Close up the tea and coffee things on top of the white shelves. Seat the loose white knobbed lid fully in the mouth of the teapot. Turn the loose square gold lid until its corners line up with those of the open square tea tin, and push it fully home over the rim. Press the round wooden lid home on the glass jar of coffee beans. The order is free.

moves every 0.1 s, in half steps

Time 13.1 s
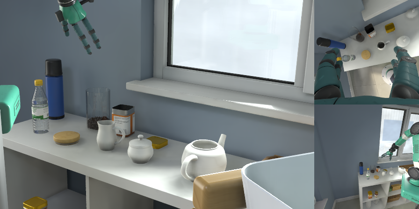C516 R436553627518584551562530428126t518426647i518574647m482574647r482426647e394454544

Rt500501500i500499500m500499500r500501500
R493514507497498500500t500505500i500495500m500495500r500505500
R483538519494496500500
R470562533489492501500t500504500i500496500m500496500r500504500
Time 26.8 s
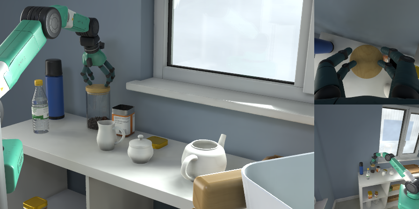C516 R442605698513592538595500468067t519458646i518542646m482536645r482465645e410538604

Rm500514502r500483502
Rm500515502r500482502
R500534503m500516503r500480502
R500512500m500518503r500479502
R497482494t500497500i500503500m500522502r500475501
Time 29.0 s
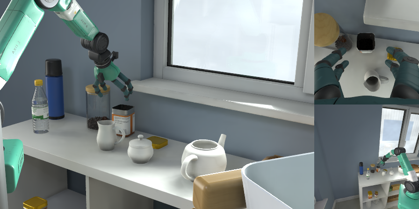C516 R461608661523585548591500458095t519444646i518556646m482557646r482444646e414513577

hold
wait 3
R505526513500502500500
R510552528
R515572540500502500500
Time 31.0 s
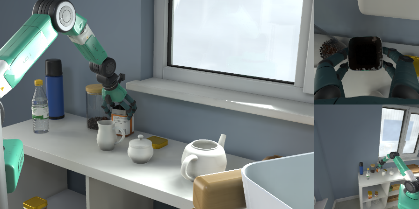C516 R466632674523584548590501456068t519455647i518540647m482538646r482458647e422531593

R497492494
R489490485
R485492475
R480496471
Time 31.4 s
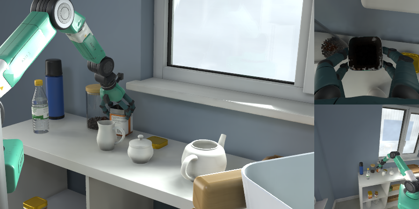C516 R464630671523585548590501456068t519455646i518540647m482538646r482458647e421528591

R482500473
R488504481
R494508492t500507500i500486498m500487499r500517498
R497506497t500502500i500495500m500496500r500506500
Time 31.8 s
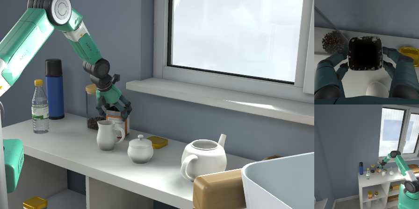C516 R462631667523584548590501456068t519455646i518540647m482538646r482458647e420526589

R499502499t500499500i500501500m500501500r500499500
Rt500497500i500503500m500503500r500497500
Rt500495500i500505500m500505500r500495500
Rt500489500i500514500m500516500r500488500
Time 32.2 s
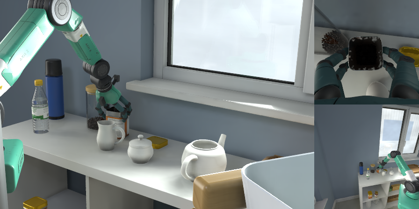C516 R461631667523584548590501456075t519452647i518543647m482542646r482455647e420526589

Rt500493500i500512500m500513500r500491500
Rt500497500i500508500
Ri500502500m500502500
hold
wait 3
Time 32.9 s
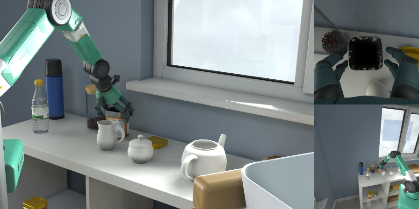C516 R461632667523584548590501456092t519446647i518554647m482554647r482446647e420526589

R492478488
R486452474t500498500i500502500m500502500r500497500
R483430460
R489426452t500498500m500502500r500498500
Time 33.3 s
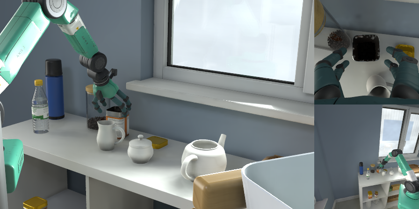C516 R459623662523584548590501456095t519445647i518556647m482555647r482444647e417519583

R519444444500502500500
R552470439501506499500
R575492444503508497500
R582510448503508497500
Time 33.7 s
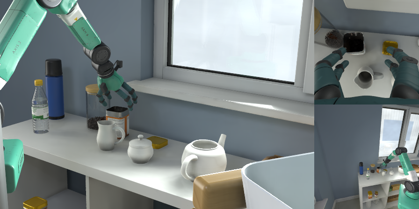C516 R468615650526583549588500453096t519444647i518556647m482556647r482444647e418512574

R584528458504508498500
R582542469504508498500
R564542483503508497500
R545538492
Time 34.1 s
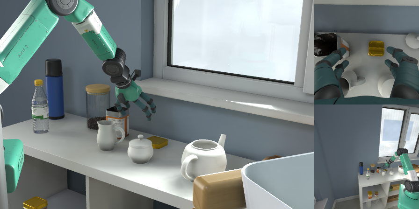C516 R485622643530582549585501448096t519444647i518556647m482556647r482444647e429518573

R537536498503504497500
R536540503503504497500
R543552506503506497500
R550564513503506497500
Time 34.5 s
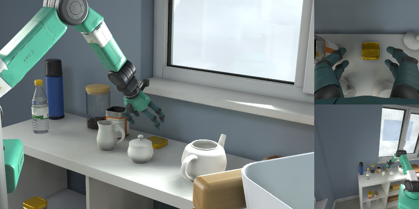C516 R493631643533581550583500445096t519444647i518556647m482556647r482444647e436525576

R545562516
R531546520501502499500
R515522513
R506508505
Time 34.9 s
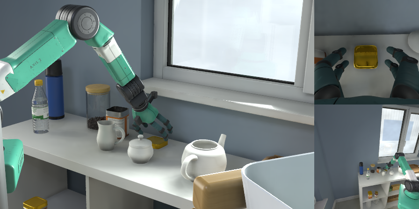C516 R500641647534580549582500443096t519444647i518556647m482556647r482444647e442535581

hold
hold
hold
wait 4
R502518510500502500500
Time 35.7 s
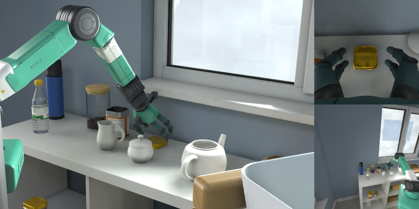C516 R500641647534580550582500443096t519444647i518556647m482556647r482444647e442535581

R505534518t500507500i500495500m500494500r500505500
R508536521t500513500i500489500m500488500r500512500
R509526517m500488500
R505512510t500507500i500489500m500490500r500511500
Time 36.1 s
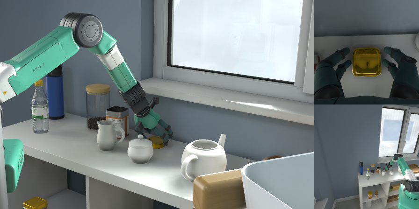C516 R501648650535580549582500442077t519455647i518548647m482547647r482452647e444541584

Rt500503500i500496500m500501500r500499500
Rt500503500i500496500m500501500r500499500
Rt500497500i500494499m500491500r500509500
Rt500505500i500481497m500478498r500522498
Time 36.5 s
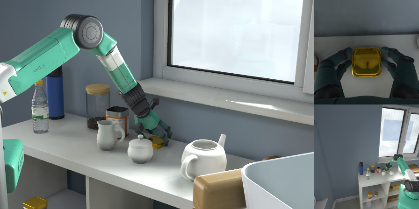C516 R501648651535580549582500442068t519458647i518541647m482547647r482452647e444542585

Rt500514498i500470493m500465494r500535494
Rt500518498i500472493m500463493r500537493
R500494497t500496500i500515502m500495500r500506500
R495478493m500494500r500507500
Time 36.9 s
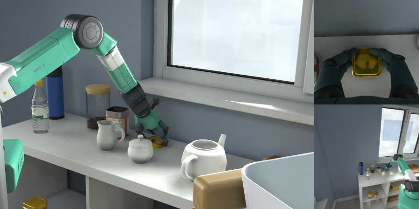C516 R501648651535580549582500442031t519470646i518517642m482546647r482454647e444542584

R487458488t500489501m500493500r500508500
R474438484500496500500i500510501m500491500r500509500
R461424486500492500500m500490499r500510499
R449420500500488500500m500488499r500511499
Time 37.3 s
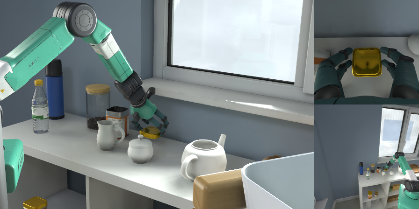C516 R497636648534579551583500445065t519459647i518541647m482547647r482453647e438531580

R441422511500486500500m500487499r500512499
R437426521499486501500m500486499r500513499
R437434524499488501500m500486499r500515499
R447448522500490500500m500485499r500516499
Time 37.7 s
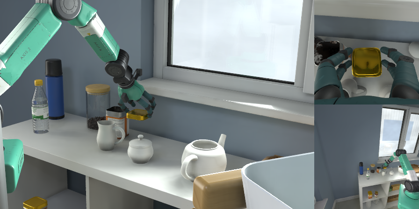C516 R484620652529580553588500453065t519459647i518541647m482546646r482454646e428519576

R461462519m500484499r500517499
R482482511m500483499r500518499
R494494503m500482499
Rm500481499r500519499
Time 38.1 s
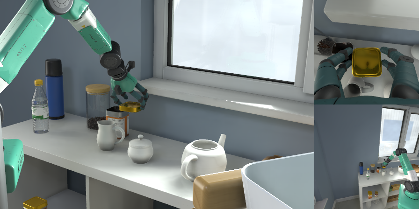C516 R478615654527580554589500455066t519459647i518541647m482546646r482454646e424516575

Rm500480498r500520498
Rm500479498r500521498
Rm500478498r500522498
Rm500477498r500523498
Rm500476498r500524498
Rm500475497r500525497
R496498504499498501500m500474497r500526497
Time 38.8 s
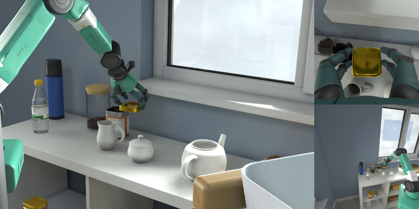C516 R478615654527580554589500455066t519459647i518541647m482546647r482454647e424516575

R481492518497498506500m500473497
R462484533498498509500m500472496r500527496
R450480549495500514500m500471496r500528496
R448484561494500519500r500529496
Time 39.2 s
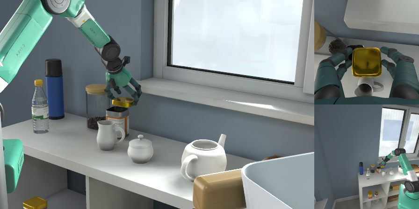C516 R470611662520583552590506456066t519459647i518541647m482546647r482454647e421517578

R463504564494500519500m500470495r500530495
R479520559495498514500m500469495r500531495
R493528537m500468495r500532495
R497530516500500503500
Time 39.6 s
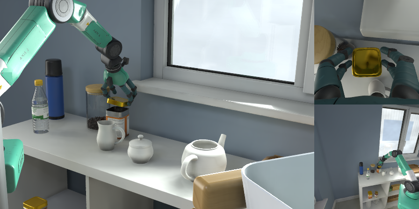C516 R465616672513586549589512456066t519459647i518541647m482546647r482454647e422523586

R497528503m500467494r500533494
R499524499m500466494r500534494
R494514497m500465493r500535493
R488506495501500499500r500536493
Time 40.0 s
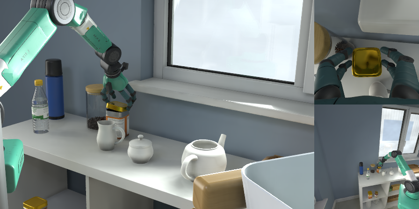C516 R464620672513586549589512456066t519459647i518541647m482546647r482454647e422525587

R487504496502500491500m500464493
R491506498506500484500m500463492r500537492
R493508499509500478500m500462492r500538492
R494508497506500478500m500461492r500539491
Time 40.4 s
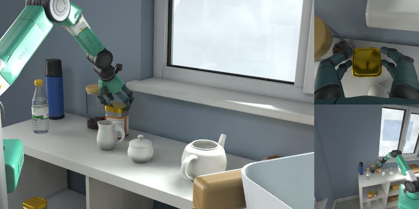C516 R463621671523581553590503456066t519459647i518541647m482546647r482454647e419523587

R497504497504500487500m500461491
R499502499m500460491r500540491
Rm500459490r500541490
hold
R500502500m500458490r500542490
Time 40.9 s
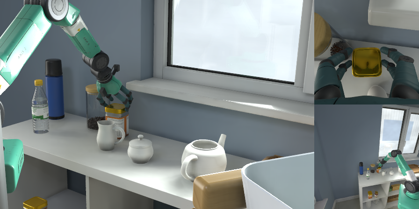C516 R463622671526580554590501456066t519459647i518541647m482546647r482454647e418523587

R501508501m500457490
R501514501t500491500i500509500m500464493r500535493
R501512501t500489500i500511500m500467495r500533495
Rm500468495r500532495
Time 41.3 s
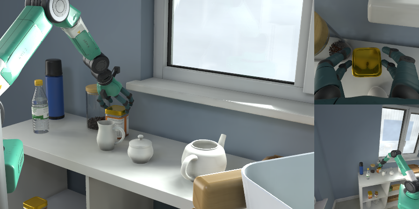C516 R463624671526580554590501456079t519452647i518547647m482545647r482454647e419524588

Rm500469496r500531496
Rm500470496r500530496
Rm500471496r500529496
Rm500472497r500528497
